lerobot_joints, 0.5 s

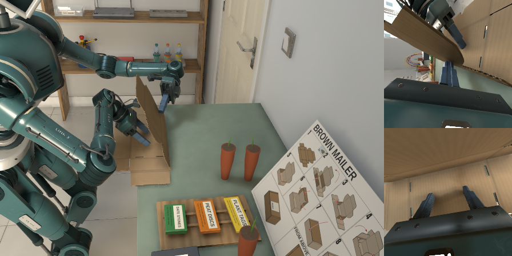R joints 50 17 -83 115 12 -100 85, 423 -3 868, 66 0 -75, 0 -100 0, 70. L joints 47 25 -38 66 110 -94 6, 485 78 933, -34 -85 -39, 15 36 -92, 0. Torso joints 397. Base. Camera 412 -1056 1609, 14 82 -55, 99 -14 5
{"right_j1.pos": 50.3, "right_j2.pos": 16.9, "right_j3.pos": -82.7, "right_j4.pos": 115.4, "right_j5.pos": 11.5, "right_j6.pos": -99.8, "right_j7.pos": 85.0, "right_grip.pos": 64, "left_j1.pos": 47.4, "left_j2.pos": 24.6, "left_j3.pos": -37.7, "left_j4.pos": 66.4, "left_j5.pos": 109.9, "left_j6.pos": -94.3, "left_j7.pos": 6.0, "left_grip.pos": 0, "t1.pos": 397.2, "forward.pos": 0.0, "left.pos": 0.0, "turn_left.pos": 0.0}

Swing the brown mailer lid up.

{"right_j1.pos": 49.7, "right_j2.pos": 17.1, "right_j3.pos": -82.9, "right_j4.pos": 114.3, "right_j5.pos": 12.1, "right_j6.pos": -98.4, "right_j7.pos": 85.0, "right_grip.pos": 64, "left_j1.pos": 43.3, "left_j2.pos": 28.6, "left_j3.pos": -39.9, "left_j4.pos": 75.7, "left_j5.pos": 102.0, "left_j6.pos": -86.7, "left_j7.pos": 11.4, "left_grip.pos": 0, "t1.pos": 396.4, "forward.pos": 0.0, "left.pos": 0.1, "turn_left.pos": 0.0}
